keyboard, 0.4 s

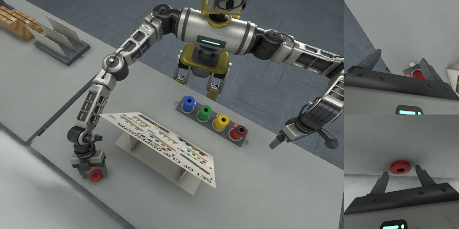R -296 721 36, 4 81 -59, 100 0 6, 72. L 482 611 160, 7 98 -19, -95 0 -32, 105. Base. Camera 744, 4 91 41, 100 -4 0

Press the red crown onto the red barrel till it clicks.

R> f2
